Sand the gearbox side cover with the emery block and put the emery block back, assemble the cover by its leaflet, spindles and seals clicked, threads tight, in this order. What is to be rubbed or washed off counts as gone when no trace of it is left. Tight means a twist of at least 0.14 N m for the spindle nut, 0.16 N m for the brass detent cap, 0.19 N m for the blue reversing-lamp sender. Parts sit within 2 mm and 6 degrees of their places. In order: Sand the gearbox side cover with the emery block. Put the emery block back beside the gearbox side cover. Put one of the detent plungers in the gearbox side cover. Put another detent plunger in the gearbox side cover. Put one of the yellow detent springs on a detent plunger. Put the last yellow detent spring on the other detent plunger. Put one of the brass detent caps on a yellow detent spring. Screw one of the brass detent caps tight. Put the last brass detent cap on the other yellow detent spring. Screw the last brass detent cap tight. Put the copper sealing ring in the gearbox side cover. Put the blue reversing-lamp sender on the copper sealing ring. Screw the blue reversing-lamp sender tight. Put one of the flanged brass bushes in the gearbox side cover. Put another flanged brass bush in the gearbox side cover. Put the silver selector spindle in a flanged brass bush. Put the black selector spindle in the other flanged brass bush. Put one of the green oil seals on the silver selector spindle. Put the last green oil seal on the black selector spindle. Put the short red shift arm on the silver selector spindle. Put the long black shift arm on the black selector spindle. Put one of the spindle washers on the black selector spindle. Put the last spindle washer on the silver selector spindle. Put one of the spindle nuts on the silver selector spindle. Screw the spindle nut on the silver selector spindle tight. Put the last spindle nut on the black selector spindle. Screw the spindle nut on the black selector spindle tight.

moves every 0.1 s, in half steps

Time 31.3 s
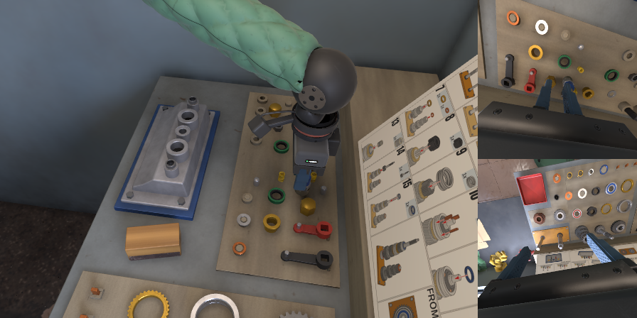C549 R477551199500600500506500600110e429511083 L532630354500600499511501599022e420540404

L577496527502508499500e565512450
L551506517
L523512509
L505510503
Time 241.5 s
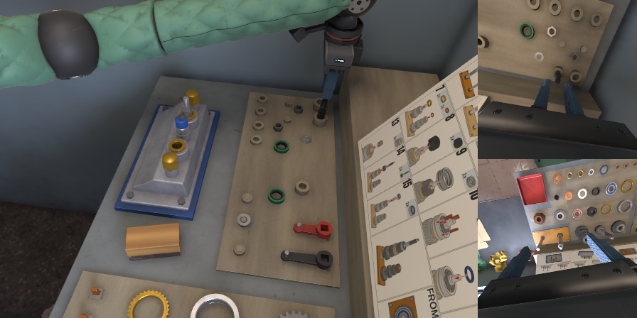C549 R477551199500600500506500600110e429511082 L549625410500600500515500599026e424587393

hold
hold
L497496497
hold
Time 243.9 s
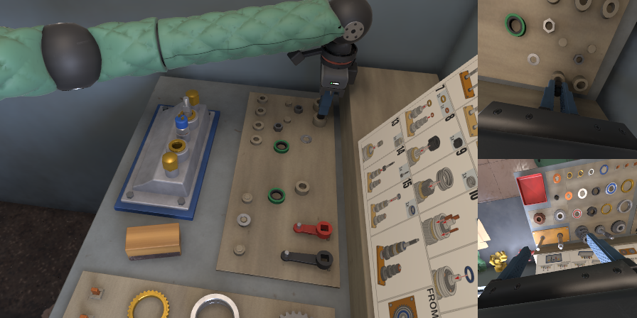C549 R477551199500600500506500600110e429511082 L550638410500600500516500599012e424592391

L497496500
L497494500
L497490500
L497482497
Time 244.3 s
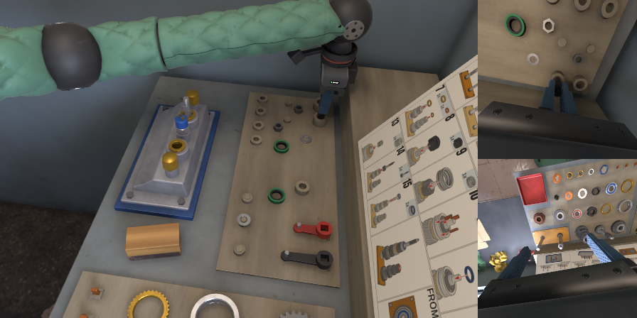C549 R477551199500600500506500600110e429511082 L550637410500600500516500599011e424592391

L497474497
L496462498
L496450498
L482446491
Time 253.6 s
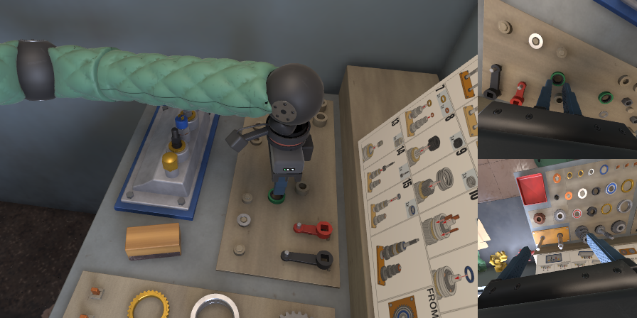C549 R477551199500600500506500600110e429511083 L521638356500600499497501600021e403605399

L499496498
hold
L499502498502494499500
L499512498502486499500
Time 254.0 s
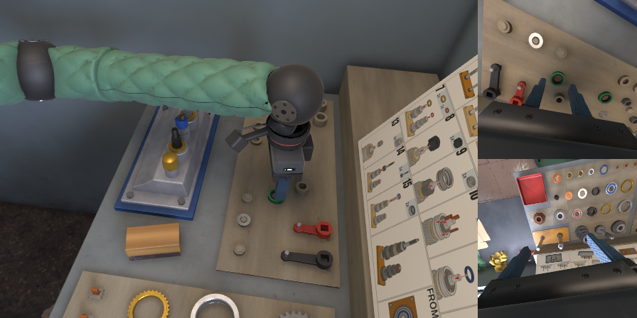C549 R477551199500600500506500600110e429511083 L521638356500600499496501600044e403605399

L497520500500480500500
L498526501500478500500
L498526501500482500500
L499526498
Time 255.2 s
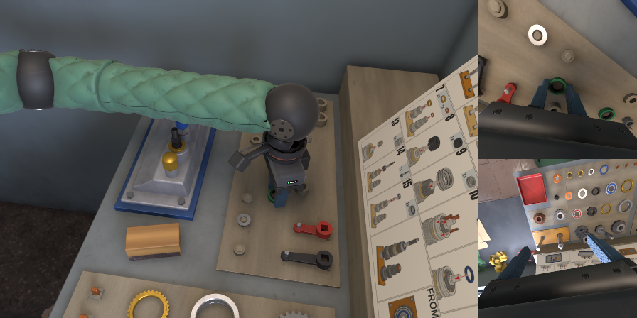C549 R477551199500600500506500600110e429511083 L521647357500600499480501598032e401609397

L497488497
L497476497
L482464513500494500500
L460454531500486500500
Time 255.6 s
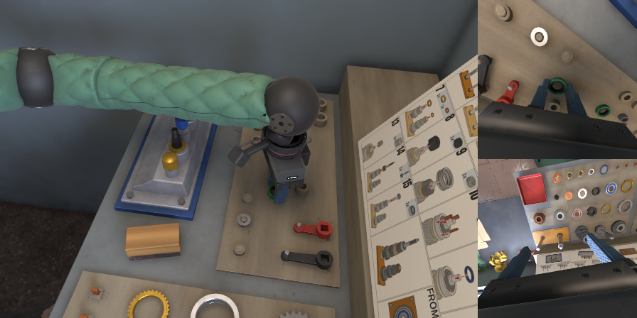C549 R477551199500600500506500600110e429511083 L519643358500600500478500598032e401608398

L442444543500482500500
L436438548500480500500
L433438551500478500500
L435440550501478502500
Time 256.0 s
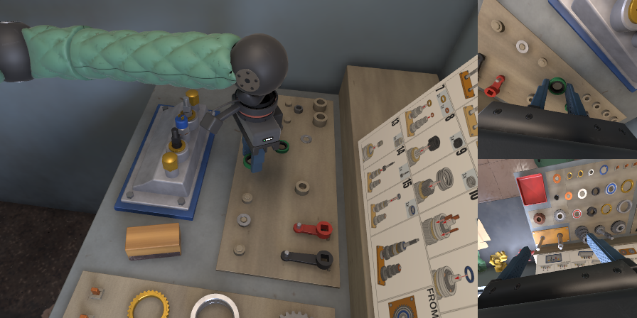C549 R476551199500600500506500600110e429511082 L508633366501600500466501594032e388600409

L434438552501478502500
L436436551498478501500
L435438550498480501500e445434541
L433438551500480500500
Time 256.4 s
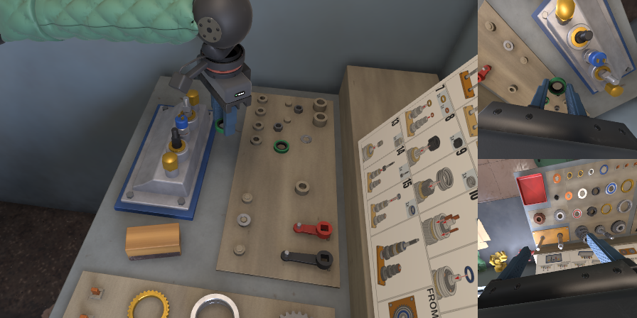C549 R477551199500600500506500600110e429511082 L493619379500600500450500586032e374585419

L441446545500482500500
L453458534500484500500
L460464531500486500500
L462468529500488503500e470444514
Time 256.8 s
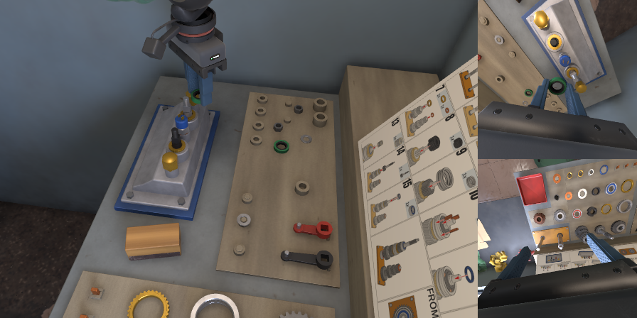C549 R477551199500600500506500600110e429511082 L483609387501600500439500580032e362565426

L467482523500492503500e477484506
L472496516500494500500e483510501
L476506512500494500500e484522500
L476504512500494500500e489518499
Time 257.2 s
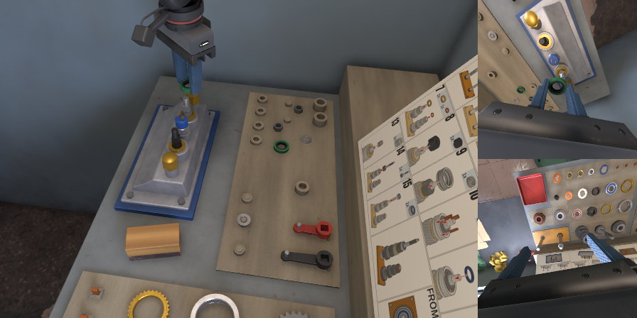C549 R477551199500600500506500600110e429511082 L478608391500600500436500577032e357564427

L481506511500496500500e490504501
L487514503e498474504
L494516500502500499500e502462506
L496508498e508470504
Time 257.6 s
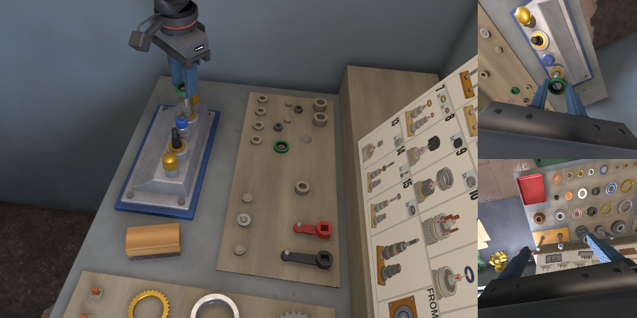C549 R477551199500600500506500600110e429512082 L476612393500600500434500575032e354566427

Le510476502
hold
hold
hold
hold
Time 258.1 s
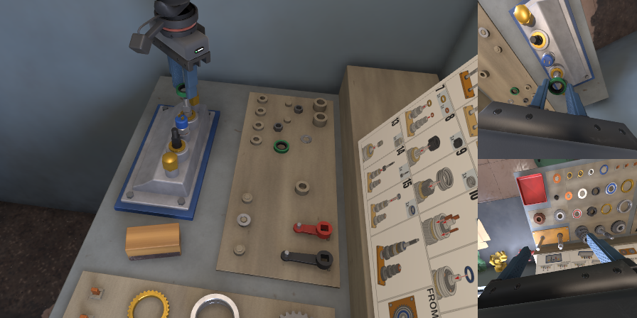C549 R477551199500600500506500600110e429511082 L476612393500600500434500575032e354566427

L495510497
L495524497
L495528497
L496524498
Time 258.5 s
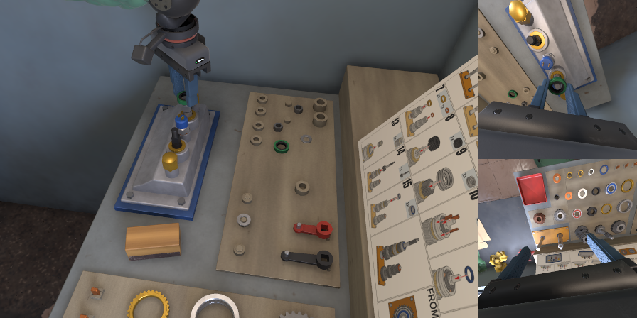C549 R477551199500600500506500600110e429511082 L476617393500600500434500575032e354567427

L496524498
L494524500
L493522498
L493522498
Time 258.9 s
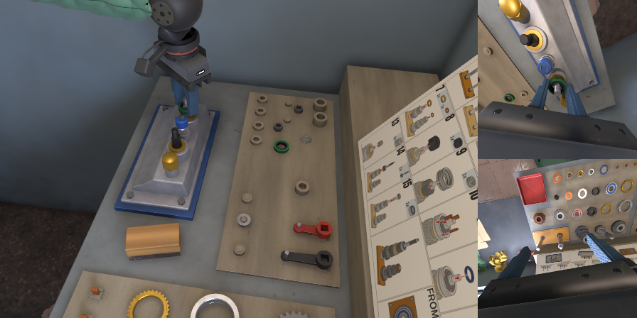C549 R477551199500600500506500600110e429511082 L476624393500600500434500575032e353568427

L494522500
L494520500
L493520498
L493526498
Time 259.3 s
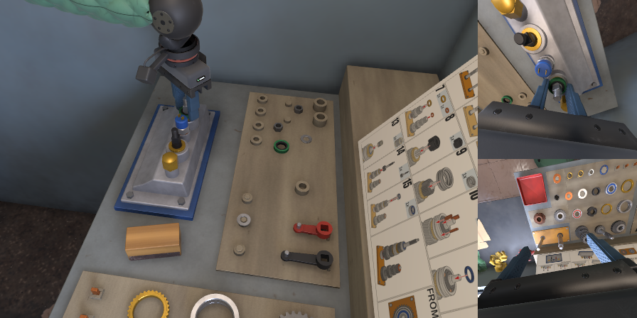C549 R476551199500600500506500600110e429511082 L476626393501600501434500575033e353567427

L493526498
hold
hold
hold
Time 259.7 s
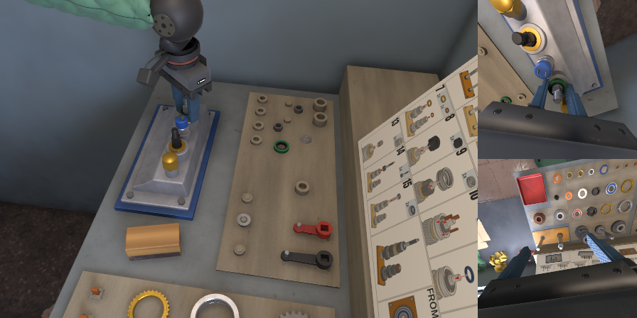C549 R477551199500600500506500600110e430512083 L476628393500600501433500574032e354567427

hold
hold
hold
L495508497
L495502497
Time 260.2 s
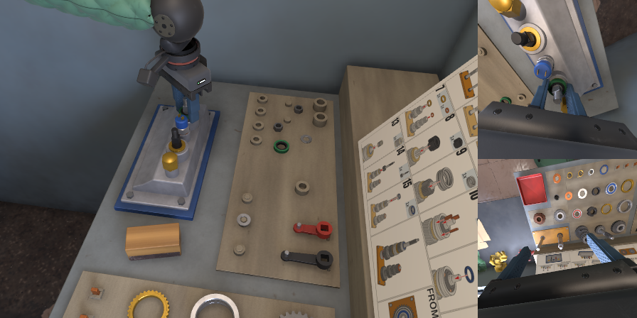C549 R477551199500600500506500600110e430512083 L476628393500600501434500575032e354567427

L495496497
L495490497
hold
hold
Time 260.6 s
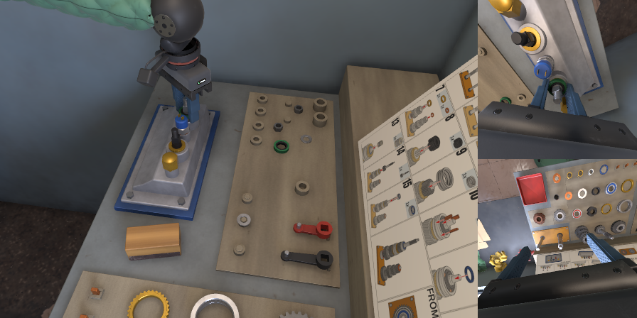C549 R477551199500600500506500600110e429512083 L476628393500600500434500575032e354567427

hold
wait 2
L495492497
L496496498
hold
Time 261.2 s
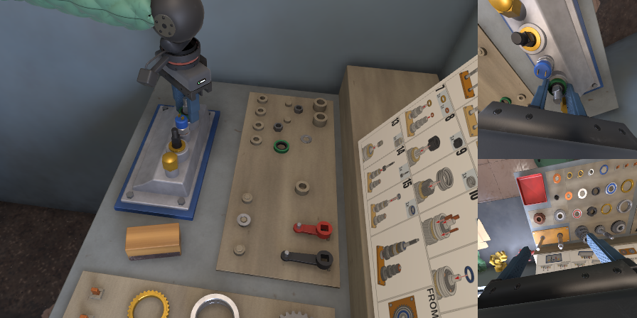C549 R477551199500600500506500600110e429511082 L476628393500600500434500575032e354567427

hold
hold
L495496497500500500512
hold
hold
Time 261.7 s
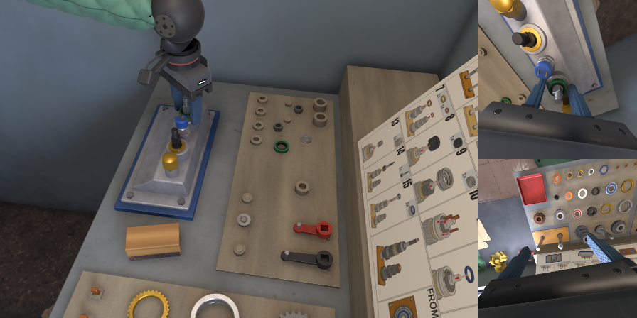C549 R477551199500600500506500600110e429512082 L476628393500600501434499575044e354566427

L494496500499500498500
hold
hold
hold
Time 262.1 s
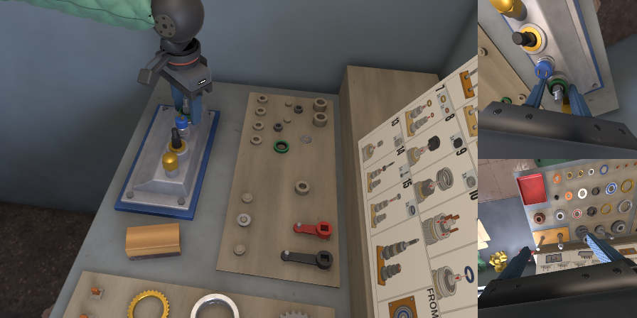C549 R477551199500600500506500600110e429511082 L476628393500600500433500575044e354567427

hold
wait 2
L492496499
hold
hold
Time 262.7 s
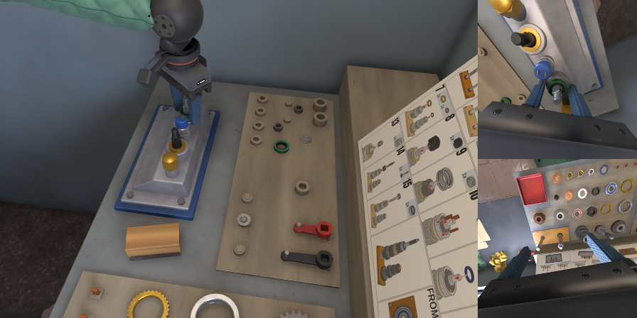C549 R477551199500600500506500600110e429511082 L476628393500600500433500575044e353568427

hold
L494468500
L494438500
L495410497
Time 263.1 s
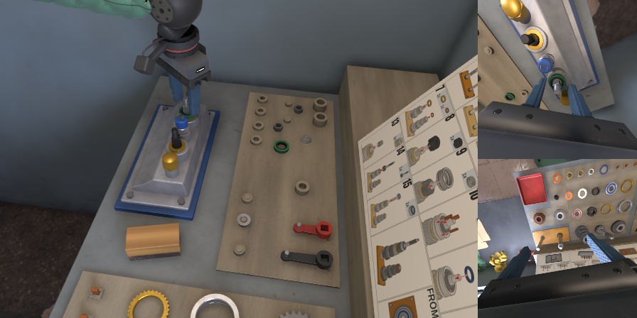C549 R477551199500600500506500600110e429511082 L475620393500600500433500575044e353568427

L497400497e519452505
L507428496e528408508
L516472497e533370509
L522492498
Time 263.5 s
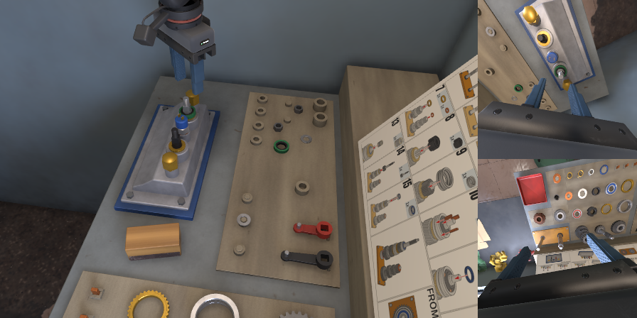C549 R477551199500600500506500600110e429512082 L478608392500600500434500575044e356556428

L524494498
L526492497
L533506496e572348471
L545524494e595358457
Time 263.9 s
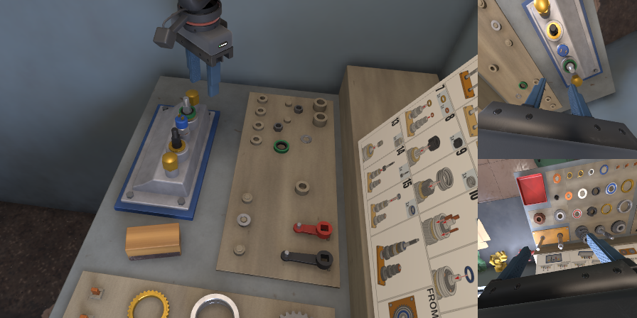C549 R477551199500600500506500600110e429511082 L485609392500600500433500575044e366526426

L553534495e610378447
L562544493e622398437
L569552492e639420426
L578556490e651438412
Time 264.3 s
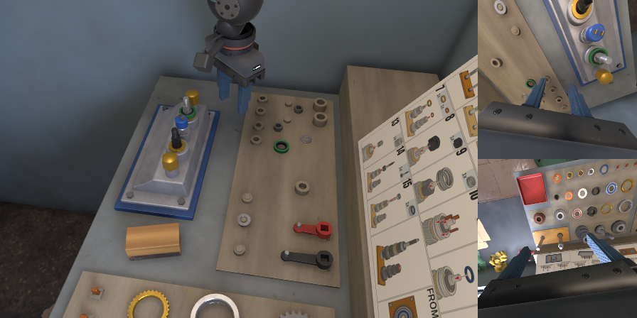C549 R477551199500600500506500600110e429511082 L499619391500600500433500575044e389503413

L583560490e656464406
L586562490e642508420
L583562490e616546442
L570554493
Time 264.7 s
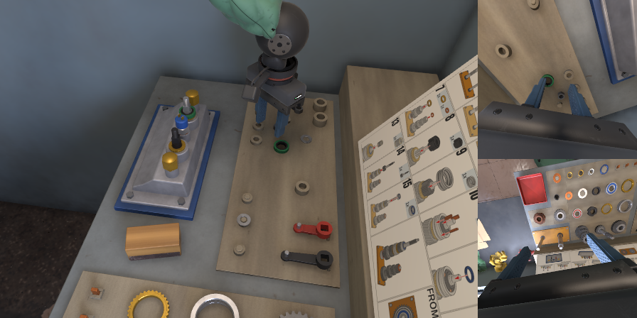C549 R477551199500600500506500600110e429511083 L520634389499600500433499575044e416500398

L547536494
L525518495
L507504496
hold
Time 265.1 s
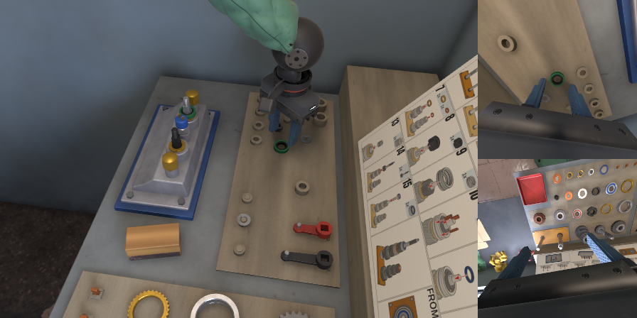C549 R477551199500600500506500600110e429511082 L525638389500600500434500575044e423506394

hold
hold
hold
hold
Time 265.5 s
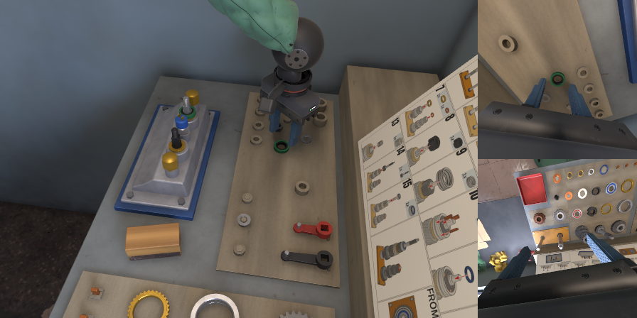C549 R477551199500600500506500600110e429511082 L526639389500600500434500575044e423506394

hold
L497494500
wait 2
L499496498
hold
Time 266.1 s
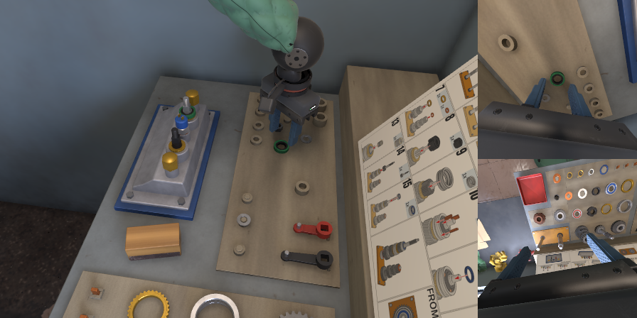C549 R477551199500600500506500600110e429511082 L526639389500600500434500575044e423506395

L499498498
L497514500
L497534500
L497538500
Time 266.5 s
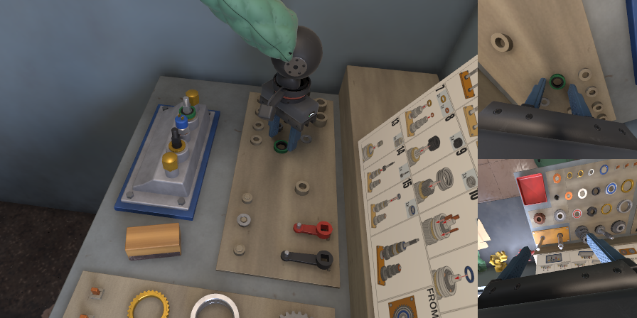C549 R477551199500600500506500600110e429511082 L526643389500600500433500575044e425508394

L499530498
L499514498
hold
L496494498
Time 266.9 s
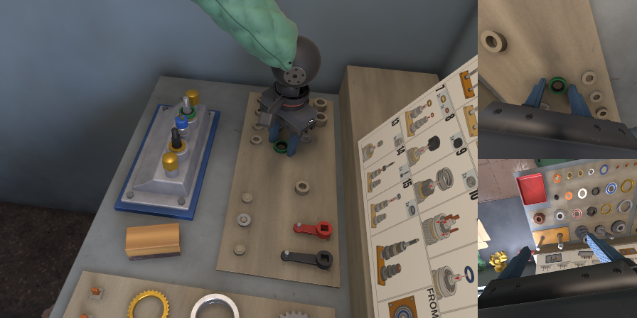C549 R477551199500600500506500600110e429511082 L526647389500600500434500575044e426511394

hold
hold
hold
L499496498
L500496497
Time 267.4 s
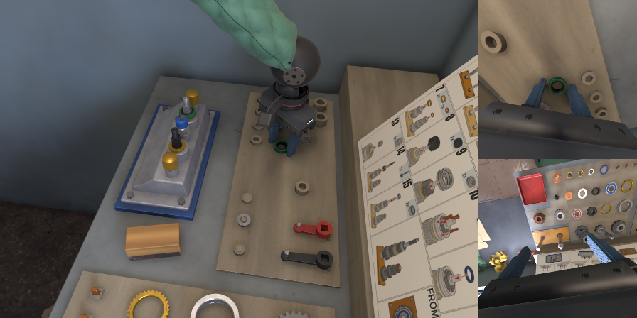C549 R477551199500600500506500600110e429511082 L526647389500600500434500575044e426511394

hold
hold
hold
L497494500500500500460
L497494500500500500460
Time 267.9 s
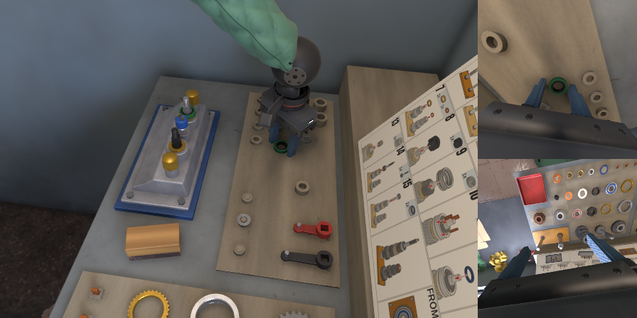C549 R477551199500600500506500600110e429511082 L526647389500600500434500575044e426511394

L496496498500500500460
L497496497502500499462
hold
L499494498500500500500
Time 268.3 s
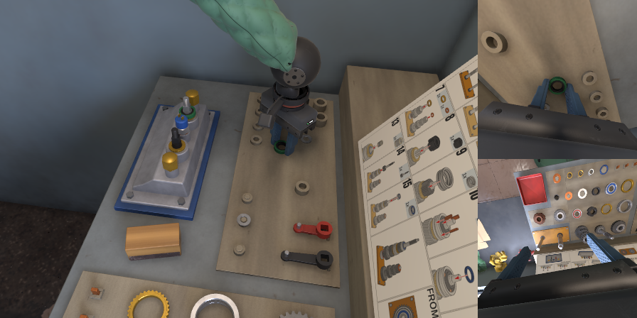C549 R477551199500600500506500600110e429511082 L526647389500600500434500575032e427511393

L497490500
L497480500
L482466494
L453450482e478464505
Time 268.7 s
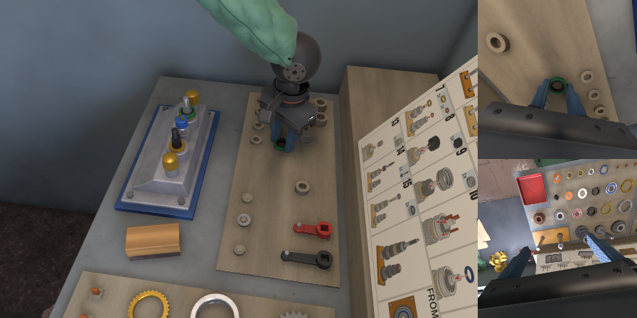C549 R477551199500600500506500600110e429511082 L525644389500600500434500575032e424509395

L428438474
L416430471
L410430471
L412430470
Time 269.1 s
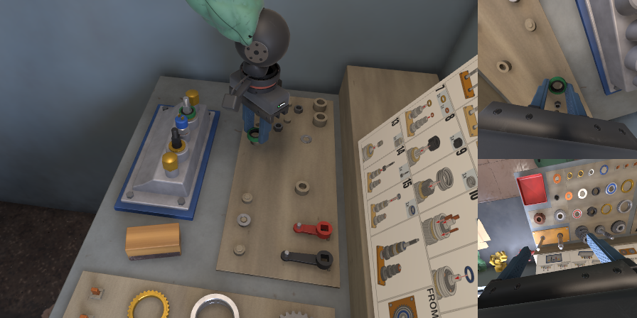C549 R476551199500600500506500600110e429511082 L508631383501600500434501575032e409495400

L413430471e442450509
L413432471
L415430470
L412430470
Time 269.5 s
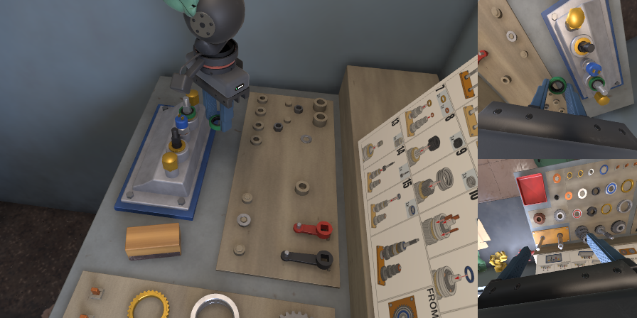C549 R477551199500600500506500600110e429511082 L490617377501600500434501575032e392483403

L413440471e443458501
L420462473e462466495
L441488479e482484497
L468516490e510506499
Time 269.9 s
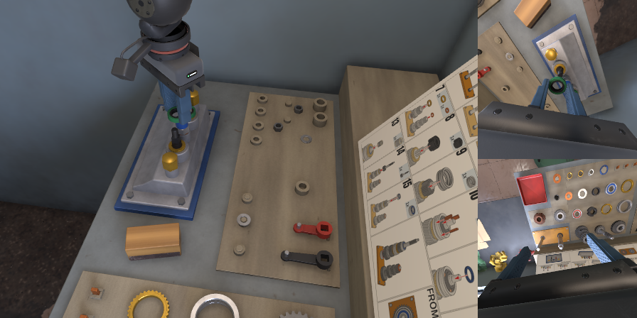C549 R476551199500600500506500600110e429511083 L474609371501600500434501575032e379475404

L490524498
L499512498
hold
hold
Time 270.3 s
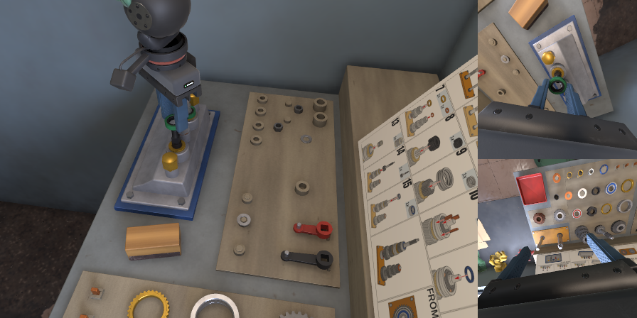C549 R477551199500600500506500600110e429511083 L473613371500600500433500575032e380476404

hold
hold
hold
hold
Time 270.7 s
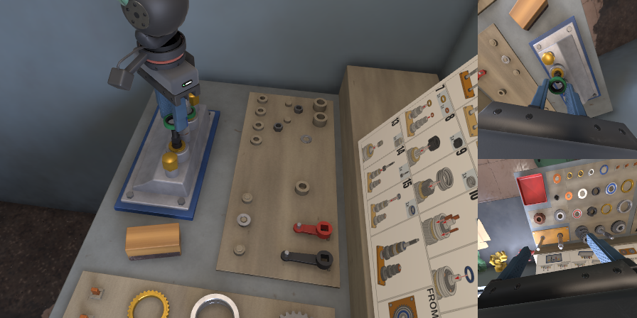C549 R477551199500600500506500600110e429511083 L473612371500600500433500575032e380476404

hold
L499510498
L497524497
L496528498
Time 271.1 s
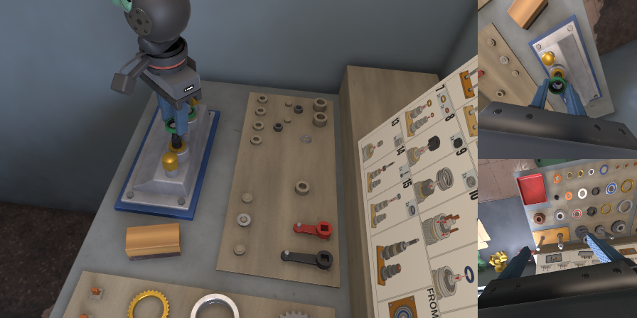C549 R477551199500600500506500600110e429511083 L473614371500600500434500575032e382477404

L497526500
L497524500
L496522498
L497522497
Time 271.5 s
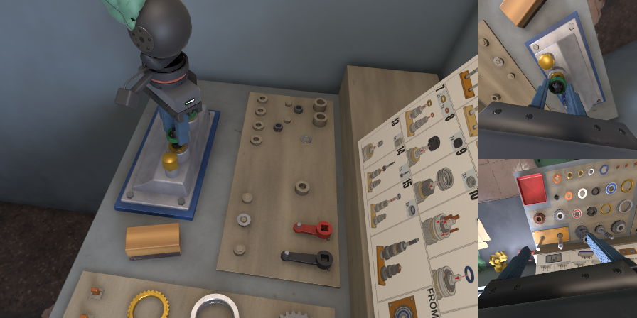C549 R477551199500600500506500600110e429511083 L473621371500600500433500575032e385480405

L499522498e533518496
L499522498
L499522498
L499522498
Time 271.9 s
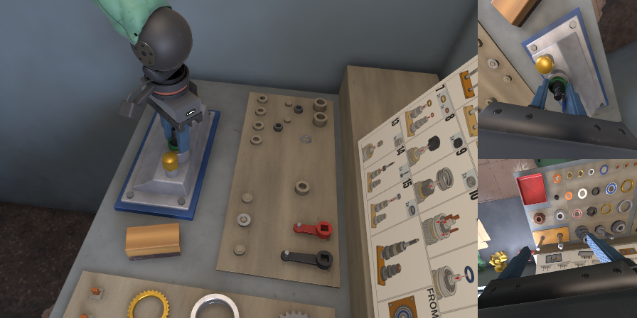C549 R477551199500600500506500600110e429511083 L473626371500600500434500575032e388482404

L499524498
L499526498
hold
hold
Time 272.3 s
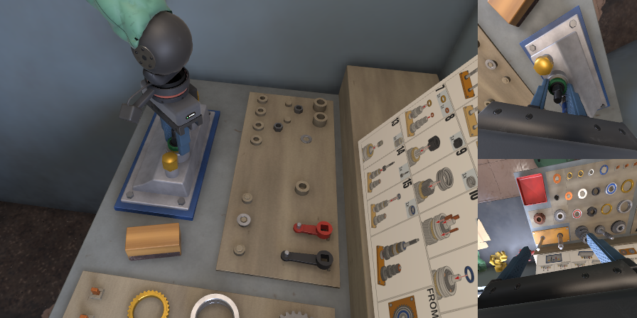C549 R476551199500600500506500600110e430511083 L473628371500600501434500575033e390484405

hold
hold
L499508498
L499502498
L499496498
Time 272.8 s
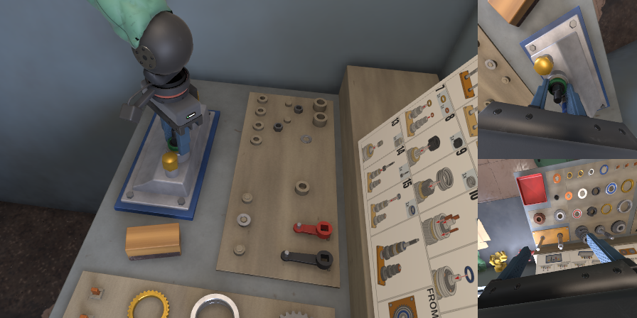C549 R477551199500600500506500600110e430511083 L473628371500600500434500575032e389484405

L499490498
hold
L500490497
hold
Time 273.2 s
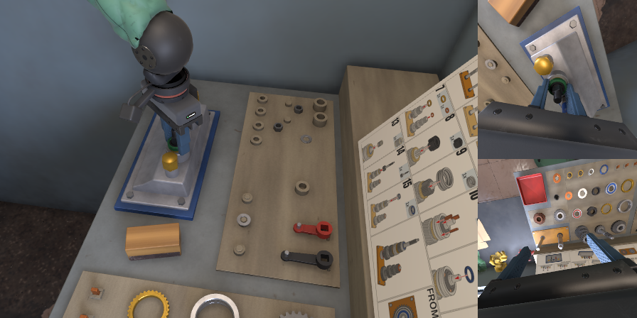C549 R477551199500600500506500600110e429511083 L473628371500600500434500575032e389483405

hold
hold
L500494497
L500496497
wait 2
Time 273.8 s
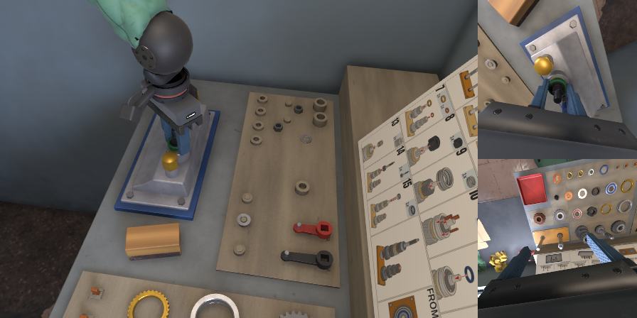C549 R477551199500600500506500600110e429511082 L473628371500600500434500575032e389483405

L499496498499500498510
L499496498499500498507
hold
hold
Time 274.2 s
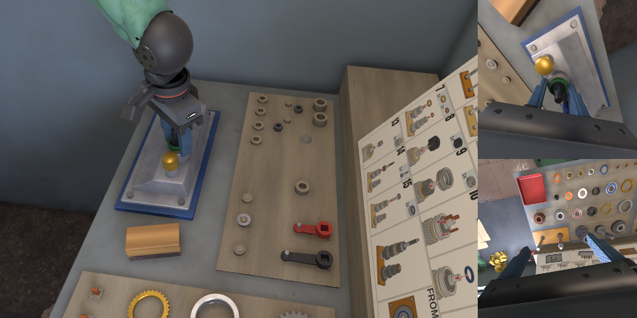C549 R477551199500600500506500600110e429511082 L473628371500600500434500575039e388484405

hold
hold
hold
L499472498e506492492
